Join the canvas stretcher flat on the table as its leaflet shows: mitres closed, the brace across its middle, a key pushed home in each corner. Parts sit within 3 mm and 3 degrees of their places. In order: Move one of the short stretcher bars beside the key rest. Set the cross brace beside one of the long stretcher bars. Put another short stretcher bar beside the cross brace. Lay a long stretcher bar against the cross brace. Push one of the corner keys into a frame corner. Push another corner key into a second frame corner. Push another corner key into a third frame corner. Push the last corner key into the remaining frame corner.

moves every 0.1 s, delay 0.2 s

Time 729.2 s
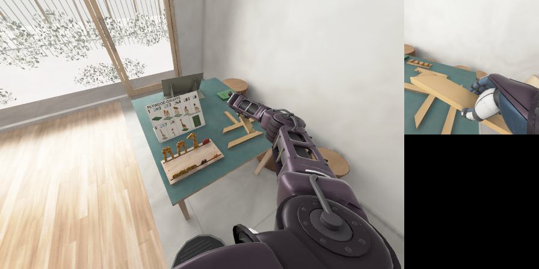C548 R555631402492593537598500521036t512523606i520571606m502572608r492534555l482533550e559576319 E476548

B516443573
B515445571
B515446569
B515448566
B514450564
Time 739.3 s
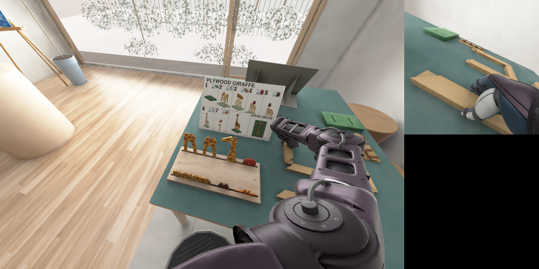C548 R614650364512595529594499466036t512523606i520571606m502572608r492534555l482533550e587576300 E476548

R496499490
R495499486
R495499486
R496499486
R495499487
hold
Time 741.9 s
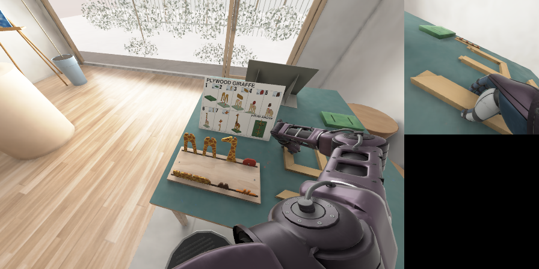C548 R611650356511595529594499466043t512519606i520574607m502576608r492534555l482533550e592572295 E476548

Rt499500499i498501500m501503499
Rm501502499
Rt500502500i499501500m501501499
Ri499501500
Rt500501500
Ri500501499m500499499
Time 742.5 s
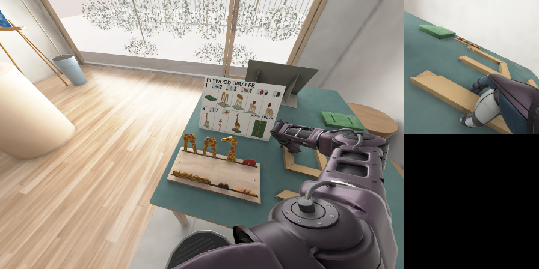C548 R611650356511595529594499467055t511514605i518581606m503582607r492534555l482533550e592572295 E476548

hold
Ri500500499
R500494499i500499500m500499499
R500483499
R499474499
R499471499
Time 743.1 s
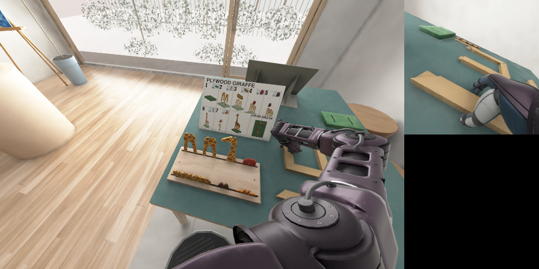C548 R611648356511595529594499467054t510514605i518581605m503580605r492534555l482533550e593571295 E476548

R499477500
R499487500
hold
hold
hold
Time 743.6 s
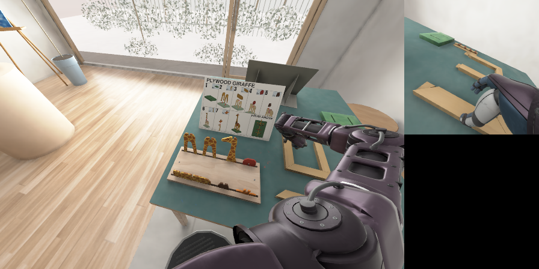C548 R611638356511595529594499467053t510514605i518580605m503580605r492534555l482533550e596566293 E476548

B499498500
B497493500
B493486500
B490479499
B486472499
B483466499
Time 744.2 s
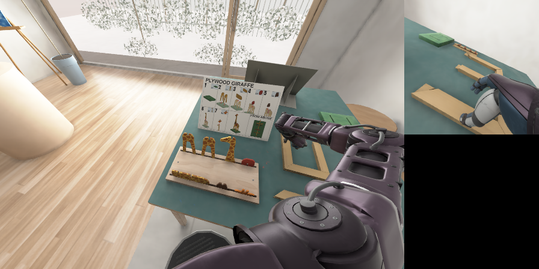C548 R612638356511595529594499466053t510514605i518580605m503580605r492534555l482533550e597566292 E476548

B481460499
B479454499
B476451499
B474447498
B473445498
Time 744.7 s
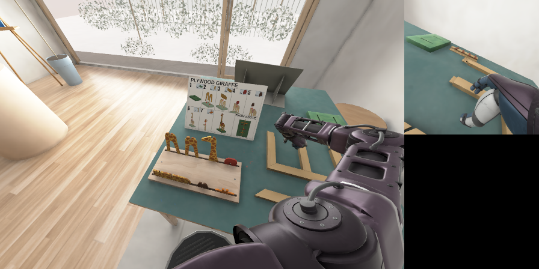C548 R612638356511595529594499466053t510514605i518580605m503580605r492534555l482533550e596566293 E476548

B473443498
B473443499
B473443499
B473443498
R500499499 B474447498
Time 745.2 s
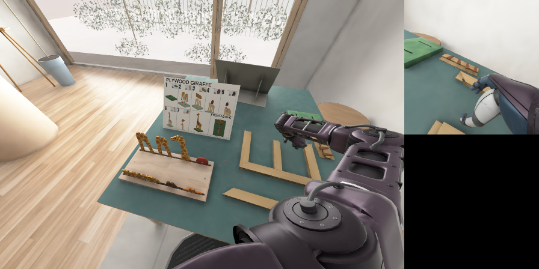C548 R611639356511595529594499467053t510514605i518580605m503580605r492534555l482533550e595566293 E476548

B475449498
B478454499
B480459499
B483464499
B486471499
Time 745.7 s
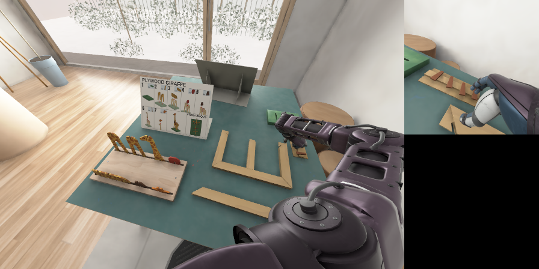C548 R611638356511595529594499467053t510514605i518580605m503580605r492534555l482533550e595566293 E476548

B489478499
B492484500
B496491500
hold
hold
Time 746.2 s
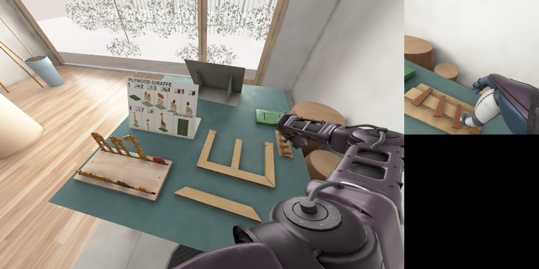C548 R611638356511595529594499467053t510514605i518580605m503580605r492534555l482533550e595566292 E476548

hold
hold
hold
hold
Rt500494500i500502500m500502500r500499504l500500501
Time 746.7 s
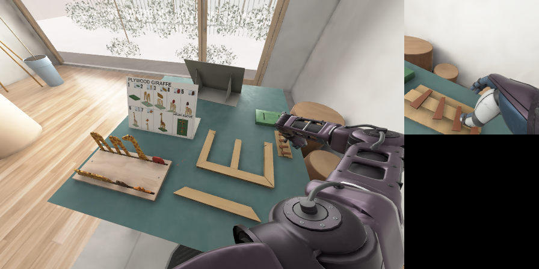C548 R612638356511595529594499466053t510514605i518580605m503580605r492534555l482533550e596566292 E476548

Rt501486501i500506500m500505501r499501521l501497511
Rt502479499i500507499m500508500r496522542l499508532
Rt502480498i500506499m500508500r496551542l495535539
Rr498552526l493553525
Rr501532506
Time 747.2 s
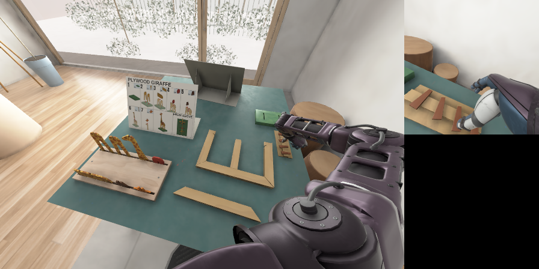C548 R611638356511595529594499467071t511502606i518586605m503584606r491535577l483530563e596566292 E476548

Rr502514498l499524496
Rr501507498l500509497
R496499497500496500500t500512501i500488501m500488500r500491499l501494503
R490499494499488500500r500489500
R486499491499482500500i500488500m500488500r500489500l500496502
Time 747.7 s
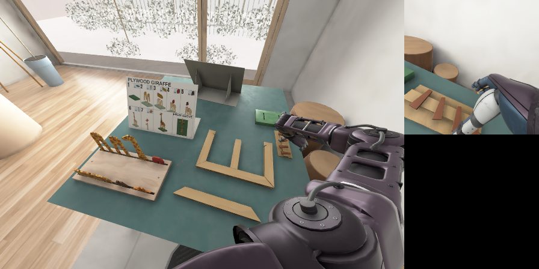C548 R611638356511595529594499467081t512489603i518589604m503589605r490587602l476585587e596566292 E476548

R485499490499480500500t500505500i500497500m500495500l500498501
R484500489498479501500t500504500m500499500
R484500489498479501500t500510500i500496500m500498500
R484500490498479500500t500504500i500499500m500499500
R484500490499479500500t500499500
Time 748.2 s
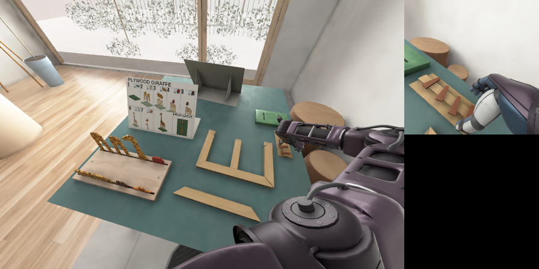C548 R605638352503596529600499494061t513503604i518576606m503576605r490576602l477578591e600560287 E476548

R484500490498479500500
R484500490498480500500
R484499491498480500500
R484499491499479500500
R484500490499479499500
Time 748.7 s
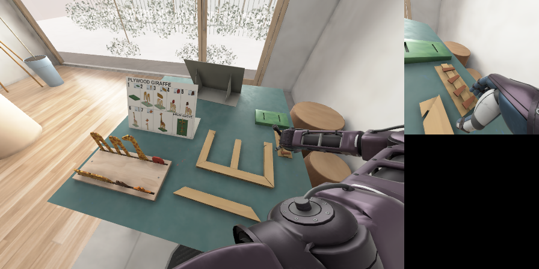C548 R597639347493596525596499529058t512504604i518575606m503575605r490575602l477577591e602554283 E476548

R484500490499479499500
R484500490498479499500
R484500490498479500500
R483500491499480500500
R483499491499480499500
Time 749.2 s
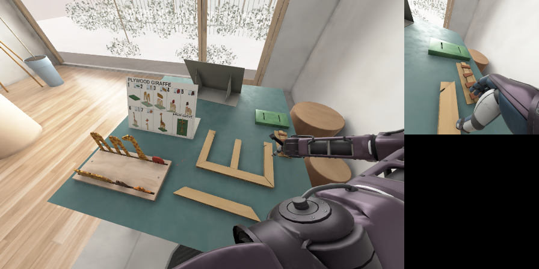C548 R590639343486597519579499561058t512504604i518575606m503575605r490575602l477577591e604550279 E476548

R483500491499479499500
R484500490499479499500
R484500491499479499500
R483500491499479499500
R483500491500479499500
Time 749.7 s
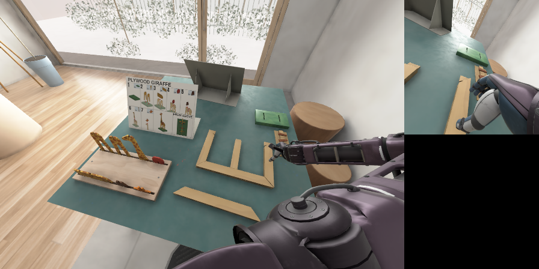C548 R582639338482598512553499585058t512504604i518575606m503575605r490575602l477577591e604546277 E476548

R484500491500480498500
R483499491500480498500
R483500490499479498500
R483500490499479499500
R483500491500479499500
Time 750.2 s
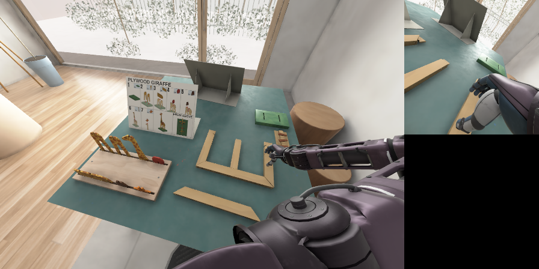C548 R574639333482598505520499598058t512504604i518575606m503575605r490575602l477577591e604544276 E476548

R483499491500479499500
R483500491500479499500
R483500491500480498500
R482500491500480498500
R482500491500479499500
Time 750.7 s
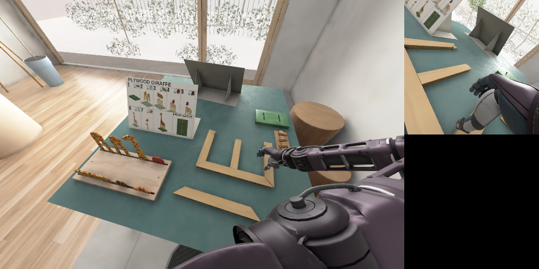C548 R566639328484599498484499599058t512504604i518575606m503575605r490575602l477577591e604543275 E476548

R482500491501479499500
R483500490501479499500
R483499490501480499500
R482500490500479499500
R482500491501479499500
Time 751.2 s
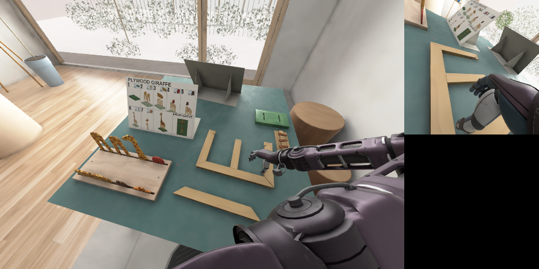C548 R558639323488599494451499587058t512504604i518575606m503575605r490575602l477577591e604543277 E476548

R482500491501479499500
R483499491501480499500
R483500490501480499500
R483500491501480499500
R483500491501479499500
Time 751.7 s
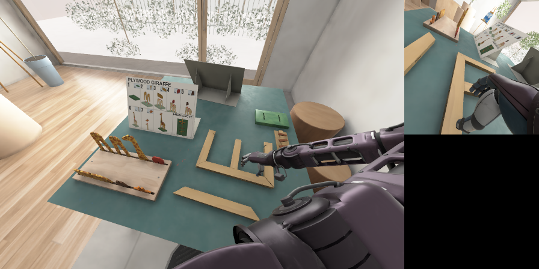C548 R550639318492599492423499564058t512504604i518575606m503575605r490575602l477577591e602543282 E476548

R482500490501479499500
R482500490501479499500
R482500490502479499500
R483500490502479500500
R483500490501480500500
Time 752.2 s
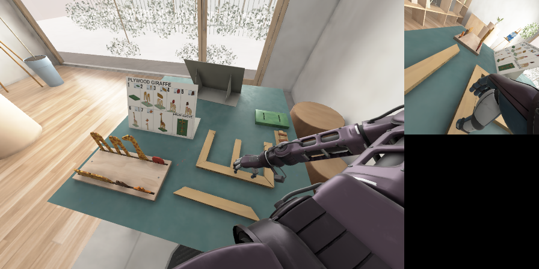C548 R542640313497600492406500534058t512504604i518575606m503575605r490575602l477577591e598543289 E476548

R486500492501484500500
hold
hold
R499500500500500500500
hold
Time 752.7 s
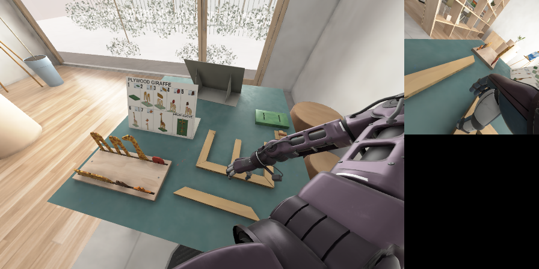C548 R536640309499600494400500505058t512504604i518575606m503575605r490575602l477577591e595543294 E476548

hold
hold
Re504506495
Re508508491
Re509512489
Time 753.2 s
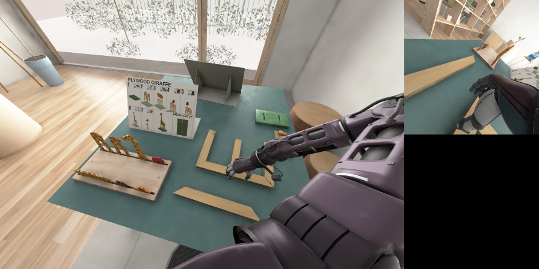C548 R536640310499600494400500505058t512504604i518575606m503575605r490575602l477577591e595544294 E476548

Re509511489
Re509512488
Re508511489
Re507512489
hold
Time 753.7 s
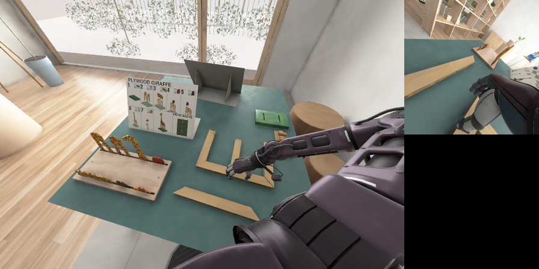C548 R536640310499600494400500505058t512504604i518575606m503575605r490575602l477577591e598548289 E476548

hold
hold
Re506509491
hold
hold
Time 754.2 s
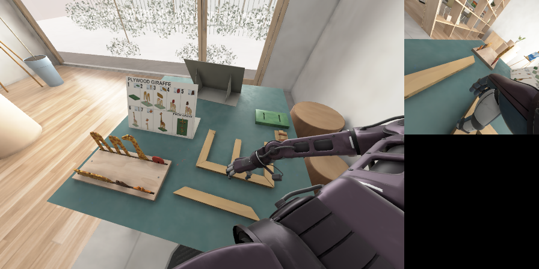C548 R536639310499600494400500505058t512504604i518575606m503575605r490575602l477577591e600551287 E476548

hold
hold
hold
hold
hold
hold
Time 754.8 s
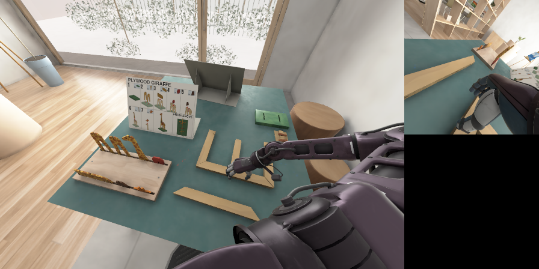C548 R536640310499600494400500505058t512504604i518575606m503575605r490575602l477577591e601554285 E476548

R492499496501492500500
R486500492501484500500
R482500490502479500500
R482500490502479500500e496521506
R482500490502479500500e494519509
R483500490501479500500e492514513
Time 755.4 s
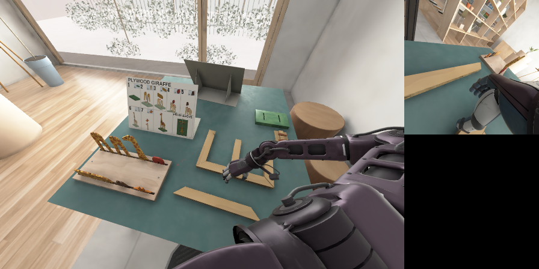C548 R531640307500600496401500485058t512504604i518575606m503575605r490575602l477577591e601559286 E476548

R483500490501479500500e489506519
R483500490501479501500e488504519
R483500490501479501500
R483500489501479501500
R483500489502479501500
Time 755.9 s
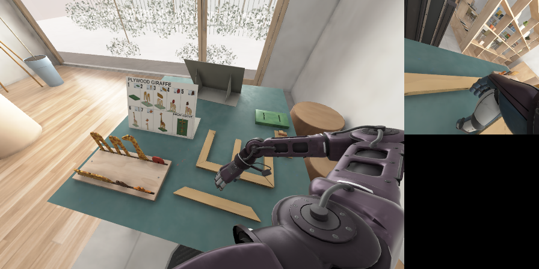C548 R524640302500600499413499451058t512504604i518575606m503575605r490575602l477577591e596564292 E476548

R483499490502479501500
R483500490501480501500
R483500490501480501500
R483501490501479501500
R484501490501479501500
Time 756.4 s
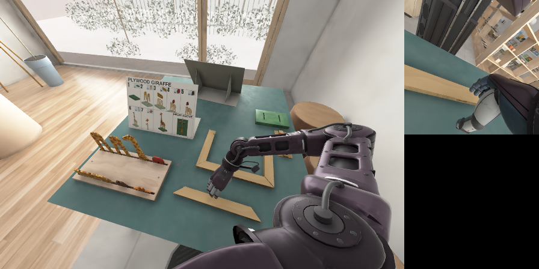C548 R516640297498600501435500424058t512504604i518575606m503575605r490575602l477577591e588570301 E476548

R484502490501480501500
R484502490501480501500
R483503490500479501500
R485503491500481501500
R490502493500487501500
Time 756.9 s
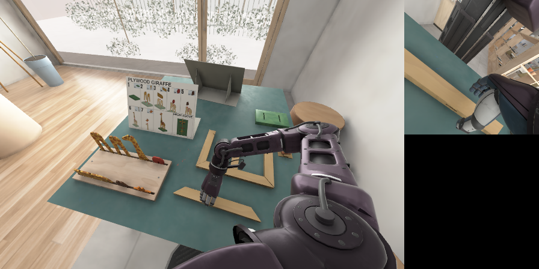C548 R508641292496600501466500406058t512504604i518575606m503575605r490575602l477577591e578576309 E476548

hold
hold
hold
hold
R499508501
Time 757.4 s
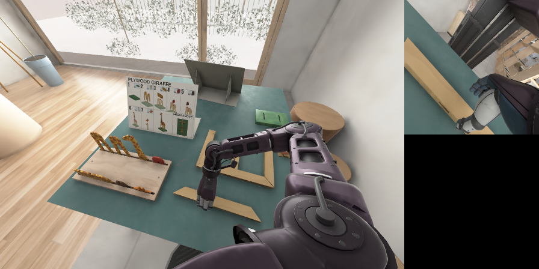C548 R505642290495600501481500402058t512504604i518575606m503575605r490575602l477577591e571579312 E476548

R500515503
R500517503
R500514501
R500512499
R499511499501500500500
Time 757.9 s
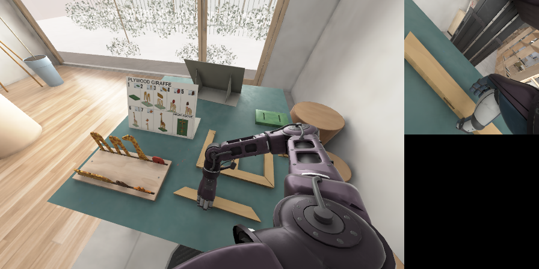C548 R505647291495600500481499402058t512504604i518575606m503575605r490575602l477577591e570580312 E476548

R499507499
hold
hold
hold
Rt502513500i500487500m500490500r500488500
Rt502520501i501492501m499493502r498491501
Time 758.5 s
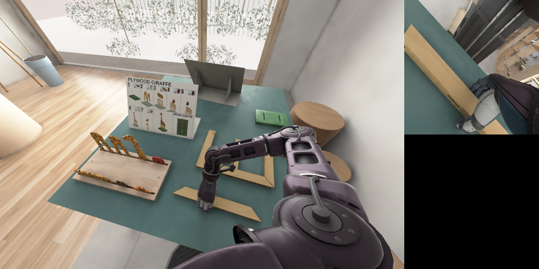C548 R505651291495600501481500402058t512504604i518575606m503575605r490575602l477577591e570582311 E476548

Rt502520501i501491501m499492501r497489500
Rt502518500i501493501m500492501r498490500
Rt502523496i501492500m500490499r500490500
Rt502526494i501490500m500490499r500490499
Rt500526494m500490498r501488498
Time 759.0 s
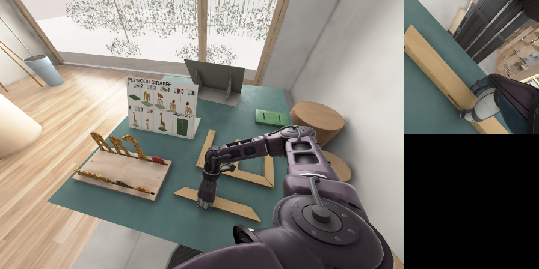C548 R505650291495600501481500402036t514518607i519567607m503566607r487564603l476577591e570582311 E476548

Rt499526494
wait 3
R499489500500501498500
R499478500499501497500
R499470500499500496500
R499471499499500496500e500485506
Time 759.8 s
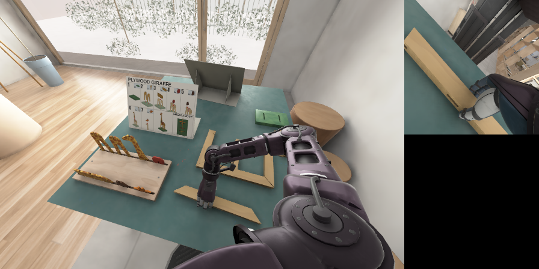C548 R505648291496600501481500402035t515518607i520567608m502564607r487562604l476577591e570582312 E476548

R499480499
hold
hold
hold
hold
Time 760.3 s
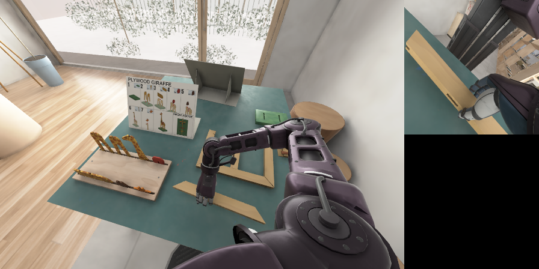C548 R505638291500600500480500402034t516518607i520567608m502564607r487561603l476577591e570577314 E476548

hold
R499500499
hold
R499500499
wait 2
R504496506503492500500e497491504
R509492514505484499500e494480509
R511491519506480499500e492475511
R512492520506479499500e493474510
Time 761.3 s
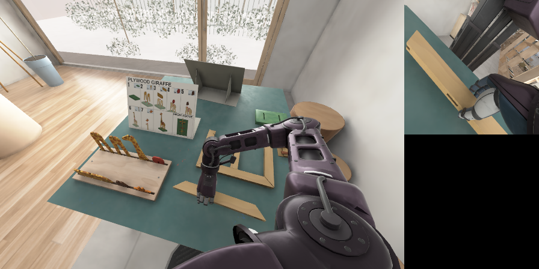C548 R506638293500600502487502401034t516518607i520567608m502564607r487561603l476577591e569576314 E476548

R512495519507479500500e494476508
R513497520507479501500e496476506
R513498520506479501500e495477505
R513499520505480501500e496477504
R513499520505480501500e497478503
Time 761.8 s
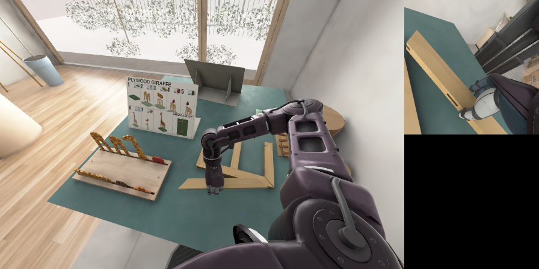C548 R512635303496599513522513403034t516518607i520567608m502564607r487561603l476577591e566564319 E476548

R514499521505479501500e499484501
R514499522505479502500
R514500522504479502500
R514500521504479502500
R514499521503479501500
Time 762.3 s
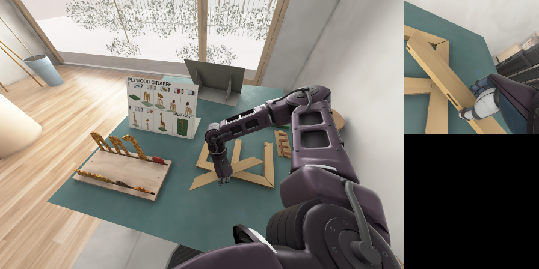C548 R519635314487598518554522419034t516518607i520567608m502564607r487561603l476577591e565555319 E476548

R514499522503479501500e502486498
R514499522502479501500e503486498
R513499523502478501500e505491497
R514499522501479501500e507496496
R514499522500479500500e507498496
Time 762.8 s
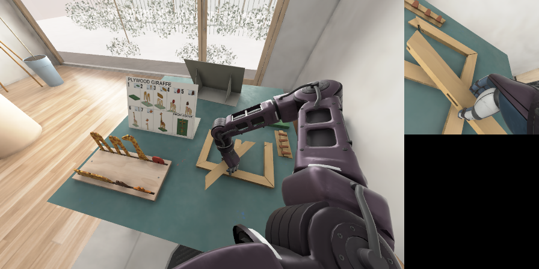C548 R526635325478596515578527444034t516518607i520567608m502564607r487561603l476577591e568551318 E476548

R514499522500479500500e507498496
R513499522500479499500
R513499523501478499500
R513500523501478498500
R513499523500479498500
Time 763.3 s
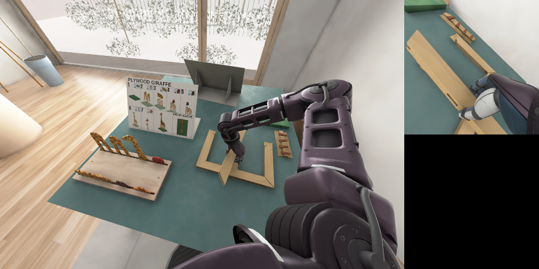C548 R533635337474596506593527476034t516518607i520567608m502564607r487561603l476577591e571550316 E476548

R513499522500479498500
R513499522501479498500
R513499522501479497500
R513498522501479496500
R512499522502479496500
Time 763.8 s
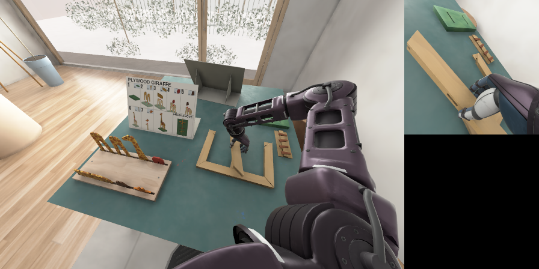C548 R540636348476597497596524512034t516518607i520567608m502564607r487561603l476577591e573550315 E476548

R513499522502479496500
R512499522502479497500
R512498521502479496500e510508494
R512498521503479496500e512514493
R513499521504479496500e511511493
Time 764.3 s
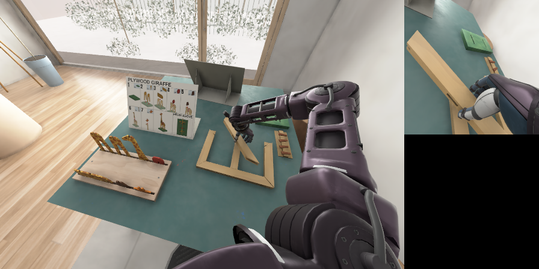C548 R546636359484598491587518546034t516518607i520567608m502564607r487561603l476577591e574550314 E476548

R513499521504479496500e511509494
R512499521504479496500
R512499520505479496500
R512500520505479497500
R512504519505480497500
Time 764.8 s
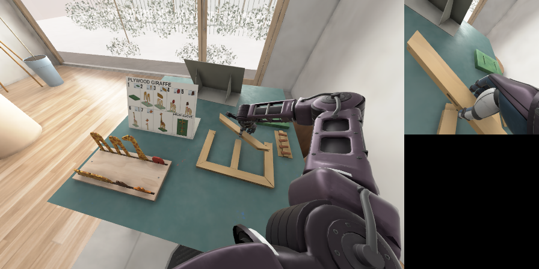C548 R553635370494600492566509575034t516518607i520567608m502564607r487561603l476577591e578555311 E476548

R511508518505480498500
R510512516504479499500e505513495
R509514515503479499500e504516496
R508518512502479500500e501515498
R506521508501480500500e497512501
